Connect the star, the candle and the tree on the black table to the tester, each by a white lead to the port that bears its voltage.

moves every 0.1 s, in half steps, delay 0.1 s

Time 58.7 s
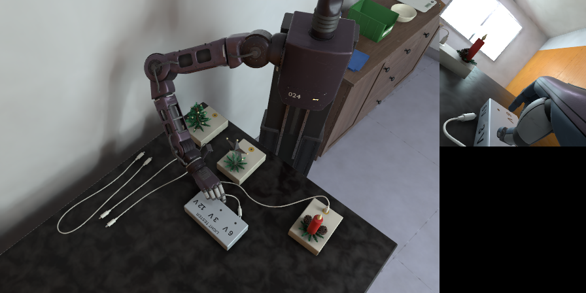C555 R505750369535582454555443439016t513519604i513559605m506537562r492534555l482533550e458685449

R512502503482476524500
R514502501482476524500
R514504501482476524500
R516504501483476527500
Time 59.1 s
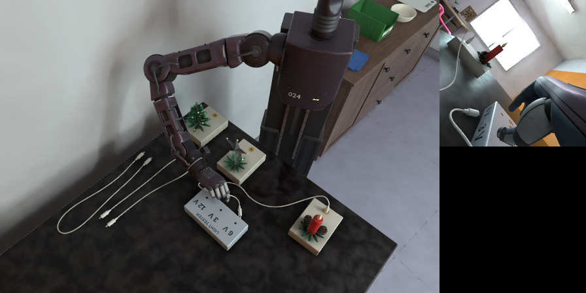C555 R507751370528581449573448457016t513519604i513559605m506537562r492534555l482533550e458685448

R516504501483476527500
R518504500483478529500
R520508500483478529500
R522508498483480529500
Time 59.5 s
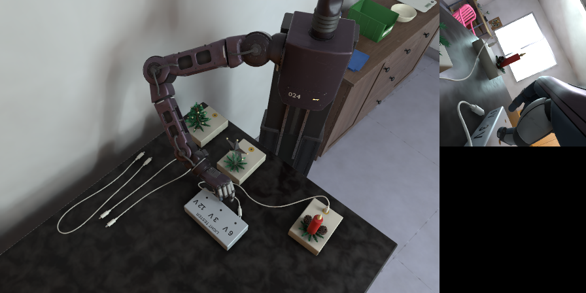C555 R510752370521580444588460475016t513519604i513559605m506537562r492534555l482533550e458684445

R522508496483480529500
R524510496483482531500
R526510496481482530500
R528512497481484530500
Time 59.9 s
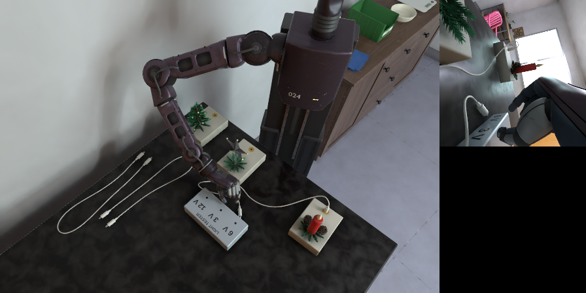C555 R514754369513577437596475489016t513519604i513559605m506537562r492534555l482533550e458685442

R531512495481486528500
R531514495483488527500
R527516494486490525500
R520520496488492519500
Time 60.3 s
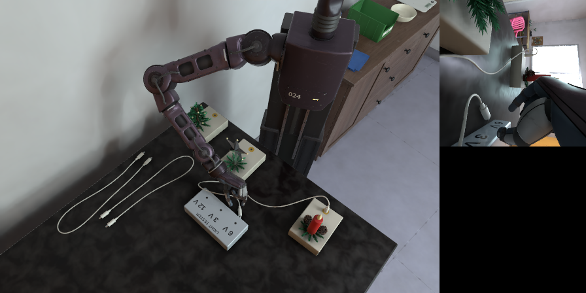C555 R519756367505570429600493500016t513519604i513559605m506537562r492534555l482533550e459686437

R516522498489494515500
R512518499
hold
hold
